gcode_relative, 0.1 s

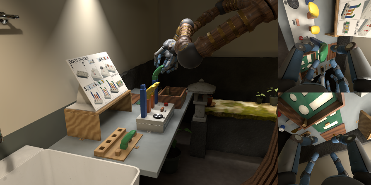R 681 -458 268, 51 -18 -84, 85 21 48, 70, tips 0 -45 178, 45 0 179, 0 44 179, -45 0 179. L 649 -199 336, 54 -4 -84, 65 65 39, 62, tips 0 41 179, 41 0 179, 0 -41 178, -40 0 179. Base. Camera 416 1149 555, 27 -92 -28, -96 -27 -3

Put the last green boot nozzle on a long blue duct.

T1 G91 G1 X0.0 Y0.0 Z0.0 A0.0 B0.0 C0.0 S69.7
T2 G91 G1 X-8.9 Y13.1 Z5.4 A0.0 B0.0 C0.0 S56.3
T2 M100 (thumb) 0.0 -2.4 0.0
T2 M100 (index) -2.6 0.0 0.0
T2 M100 (middle) 0.0 2.1 0.0
T2 M100 (ring) 2.1 0.1 0.0
